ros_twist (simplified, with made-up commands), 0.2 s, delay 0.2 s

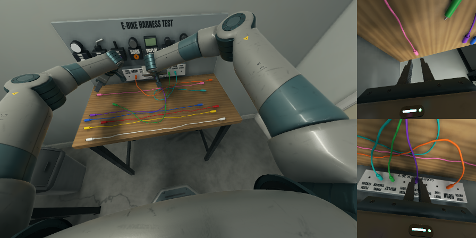R 845 15 87, 71 1 -71, -1 100 0, 12. L 813 385 63, 14 69 -71, -98 21 0, 28. Base. Camera 130 -12 555, 58 -10 -81, -17 -99 0

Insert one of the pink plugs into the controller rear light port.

right_twist: {linear: {x: 0.050, y: 0.000, z: 0.000}, angular: {x: 0.00, y: 0.00, z: 0.00}}
right_gripper: {position: 0.000}
left_twist: {linear: {x: 0.012, y: 0.032, z: -0.092}, angular: {x: 0.00, y: 0.00, z: 0.00}}
left_gripper: {position: 0.031}
cmd_vel: {linear: {x: 0.000, y: 0.000}, angular: {z: 0.00}}
